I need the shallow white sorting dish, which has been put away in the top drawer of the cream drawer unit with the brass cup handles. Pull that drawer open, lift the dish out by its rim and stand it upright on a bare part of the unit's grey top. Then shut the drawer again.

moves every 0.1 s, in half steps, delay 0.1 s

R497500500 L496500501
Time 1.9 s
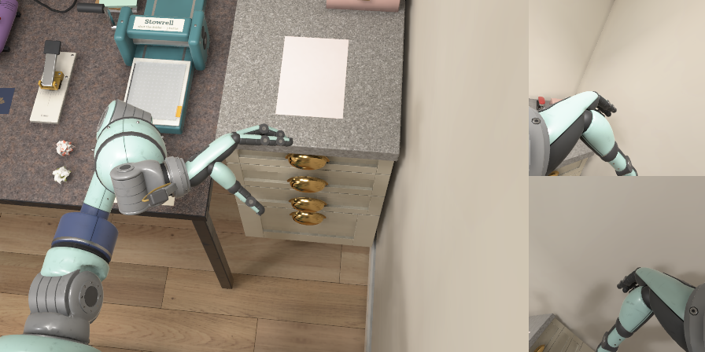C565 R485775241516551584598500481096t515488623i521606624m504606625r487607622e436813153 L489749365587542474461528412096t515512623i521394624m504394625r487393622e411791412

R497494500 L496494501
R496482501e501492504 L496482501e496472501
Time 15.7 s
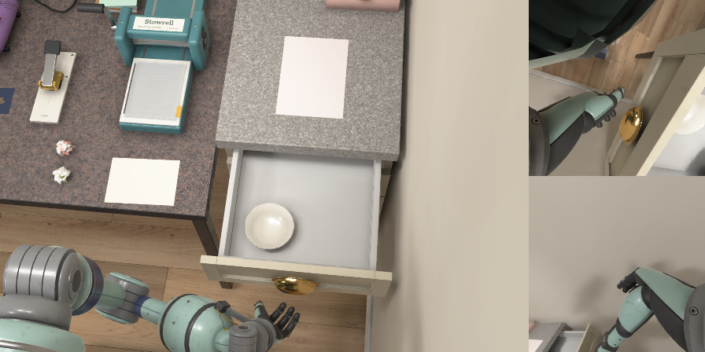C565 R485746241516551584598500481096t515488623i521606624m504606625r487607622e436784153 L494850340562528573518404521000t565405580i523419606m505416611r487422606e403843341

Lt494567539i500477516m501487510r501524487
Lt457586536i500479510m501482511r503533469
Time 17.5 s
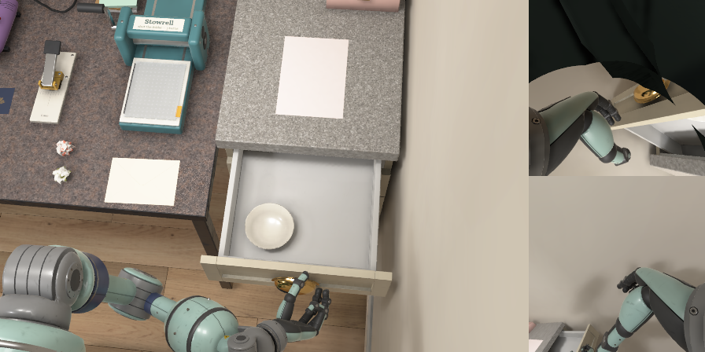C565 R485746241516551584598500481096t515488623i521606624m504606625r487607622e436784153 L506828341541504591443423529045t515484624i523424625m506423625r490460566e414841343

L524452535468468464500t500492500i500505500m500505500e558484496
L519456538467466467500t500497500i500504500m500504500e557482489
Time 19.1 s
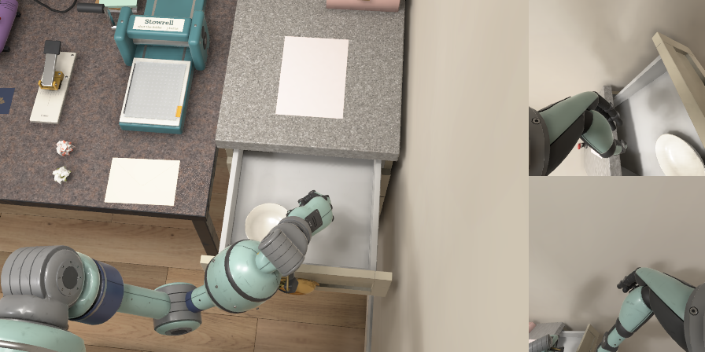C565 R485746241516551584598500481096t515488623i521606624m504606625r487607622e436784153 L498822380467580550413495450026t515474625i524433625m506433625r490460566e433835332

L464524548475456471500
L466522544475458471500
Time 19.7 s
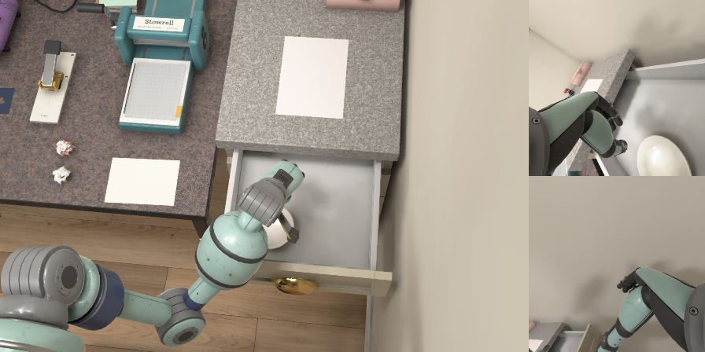C565 R485746241516551584598500481096t515488623i521606624m504606625r487607622e436784153 L488831393483598509447499415026t515474625i524433625m506433625r490460566e435834328

L473522531471464469500
L475522527470464470500
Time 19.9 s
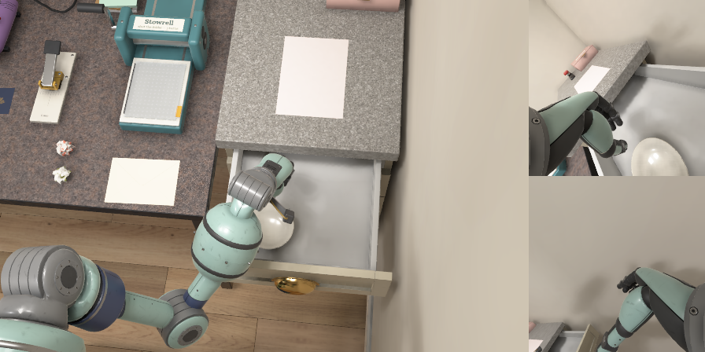C565 R485746241516551584598500481096t515488623i521606624m504606625r487607622e436784153 L487833395491600499456495410026t515474625i524433625m506433625r490460566e435834327

L480522523467466470500
L482520519465468471500
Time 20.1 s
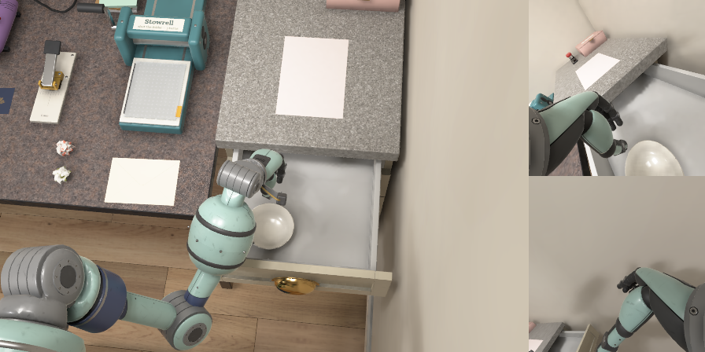C565 R485746241516551584598500481096t515488623i521606624m504606625r487607622e436784153 L484837398507598484471487405026t515474625i524433625m506433625r490460566e439832326

L485518514467470473500
L489514508469474476500
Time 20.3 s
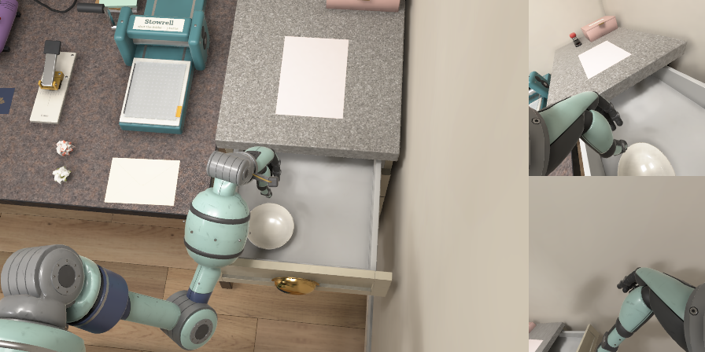C565 R485746241516551584598500481096t515488623i521606624m504606625r487607622e436784153 L483838400518595475478479405026t515474625i524433625m506433625r490460566e440831326

L491510504475482481500
L492506503483488488500
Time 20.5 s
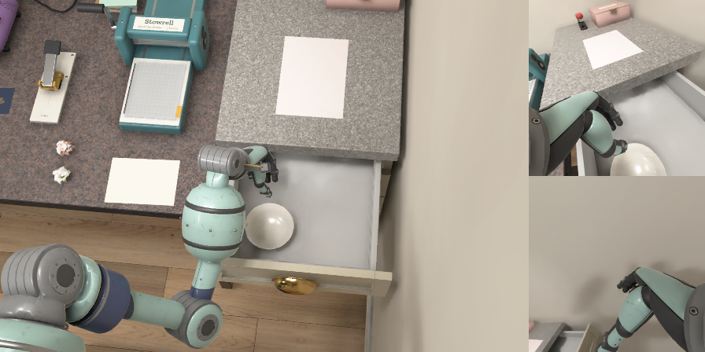C565 R485746241516551584598500481096t515488623i521606624m504606625r487607622e436784153 L483840400532588465487467407026t515474625i524433625m506433625r490460566e444828327

hold
L497500500499498498500
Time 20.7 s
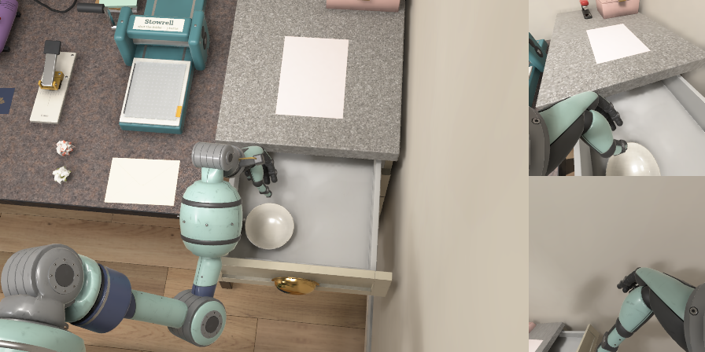C565 R485746241516551584598500481096t515488623i521606624m504606625r487607622e436784153 L483841400536585461489463408026t515474625i524433625m506433625r490460566e445828327

hold
hold
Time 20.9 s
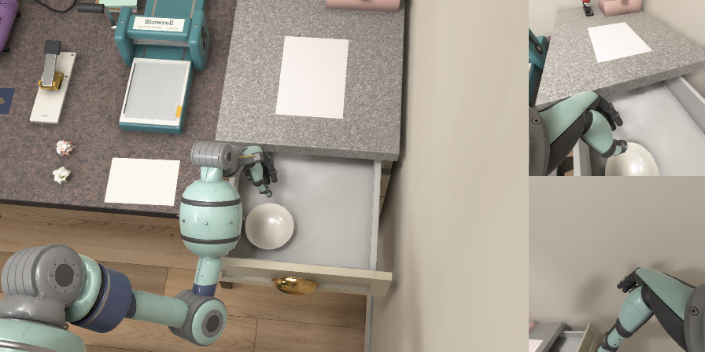C565 R485746241516551584598500481096t515488623i521606624m504606625r487607622e436784153 L483841400537584461489463408026t515474625i524433625m506433625r490460566e445828327

L499518498e479514496
L500538493e458528494
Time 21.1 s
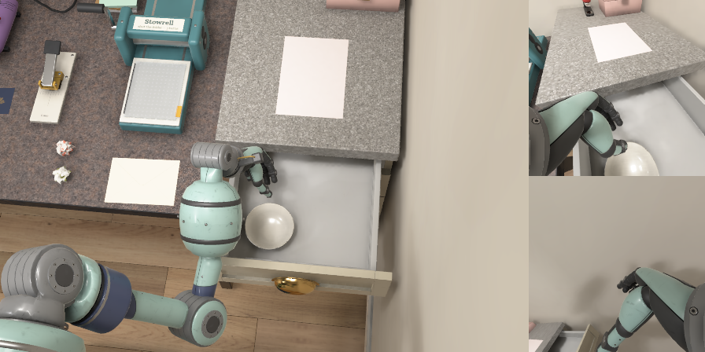C565 R485746241516551584598500481096t515488623i521606624m504606625r487607622e436784153 L483841400537585462489463408026t515474625i524433625m506433625r490460566e443829327

L500546490e456528491
L500544490e460524493
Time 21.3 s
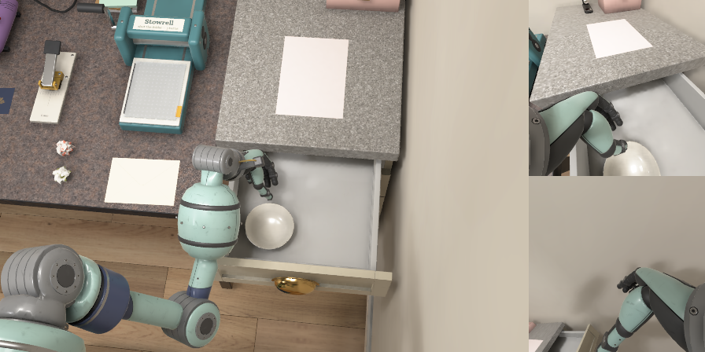C565 R485746241516551584598500481096t515488623i521606624m504606625r487607622e436784153 L483846399536585461489463408026t515474625i524433625m506433625r490460566e437833326

L498536491e466518495
L497528492e476512495
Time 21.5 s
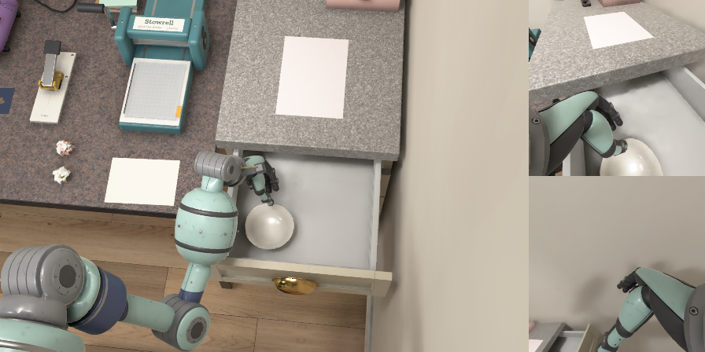C565 R485746241516551584598500481096t515488623i521606624m504606625r487607622e436784153 L483851398536585461489463408026t515474625i524433625m506433625r490460566e432835325

L497522492e481508495
L498520491e482508496
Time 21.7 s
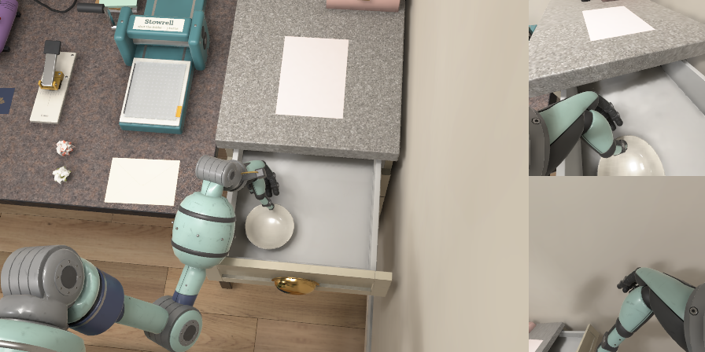C565 R485746241516551584598500481096t515488623i521606624m504606625r487607622e436784153 L483853397536585461489463408026t515474625i524433625m506433625r490460566e431836325

L497518492e482508496
L496518491e485508497
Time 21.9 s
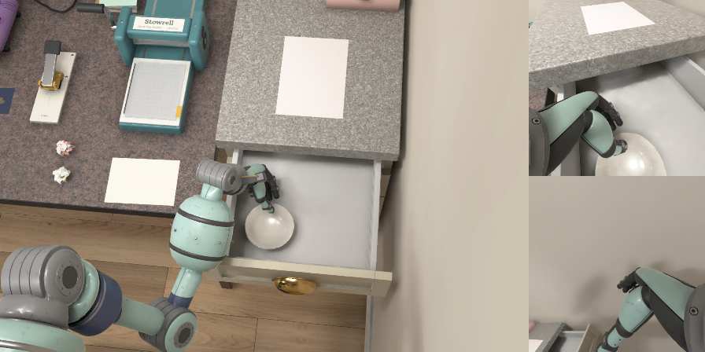C565 R485746241516551584598500481096t515488623i521606624m504606625r487607622e436784153 L483856396537585461489463408026t515474625i524433625m506433625r490460566e427838325

Le493504498
L497504500
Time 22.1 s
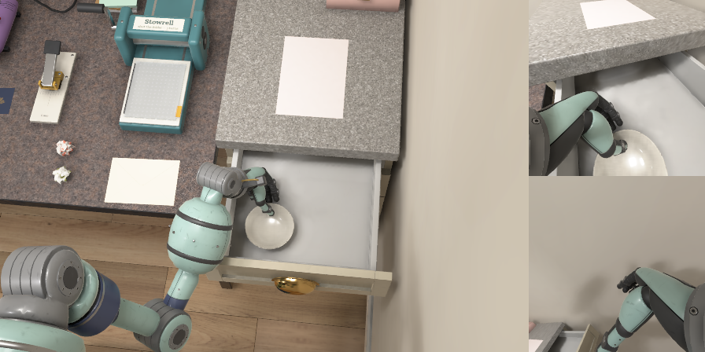C565 R485746241516551584598500481096t515488623i521606624m504606625r487607622e436784153 L483858395537585461489463408026t515474625i524433625m506433625r490460566e426838324

hold
hold
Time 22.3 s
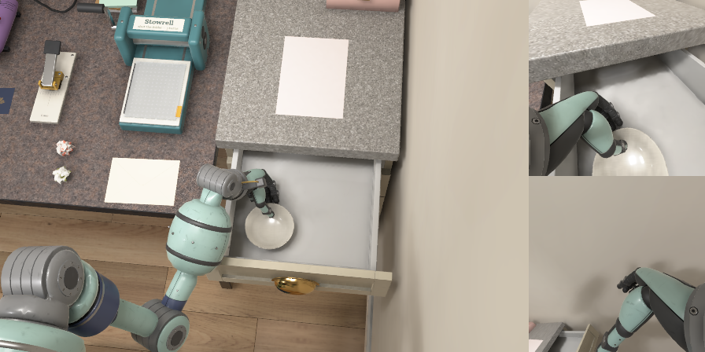C565 R485746241516551584598500481096t515488623i521606624m504606625r487607622e436784153 L483858395537585461489463408026t515474625i524433625m506433625r490460566e425839324

L497498500t500497500i500501500m500501500
Lt500494500i500505500m500505500
Lt500494500
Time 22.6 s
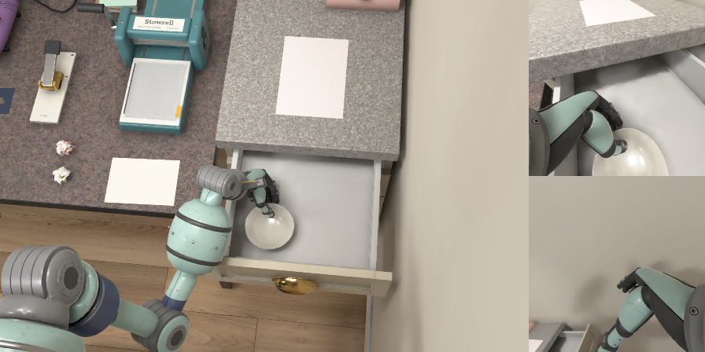C565 R485746241516551584598500481096t515488623i521606624m504606625r487607622e436784153 L483858395537585461489463408024t515472625i524433625m506434625r490460566e425839324

Lt500495500i500505500m500505500
Lt500495500i500505500m500505500
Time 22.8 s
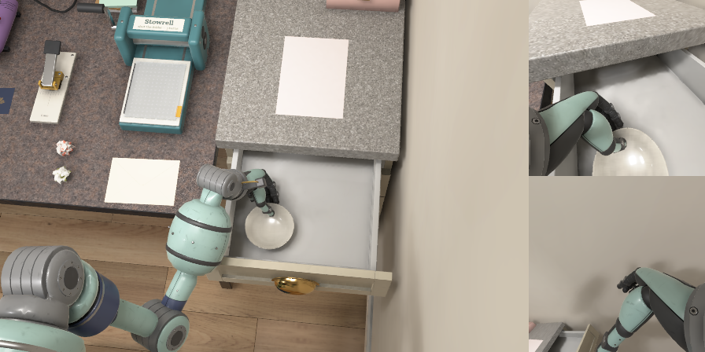C565 R485746241516551584598500481096t515488623i521606624m504606625r487607622e436784153 L483858395537585461489463408016t515468625i524437625m506437625r490460566e425839324

Lt500495500i500505500m500505500
Lt500495500i500505500m500505500
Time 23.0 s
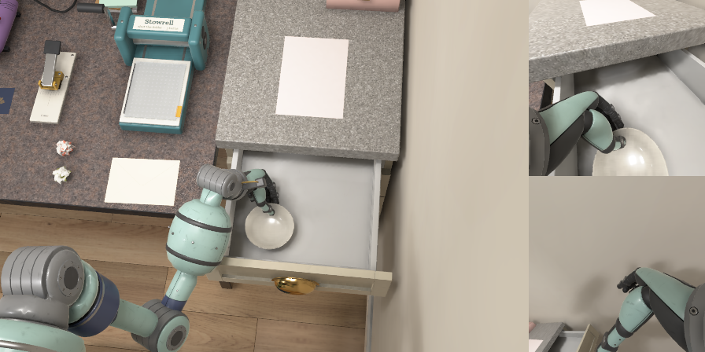C565 R485746241516551584598500481096t515488623i521606624m504606625r487607622e436784153 L483858395537585461489463408010t515465625i524440625m506441625r490460566e425839324

Lt500495500i500505500m500505500
Lt500495500i500505500m500505500
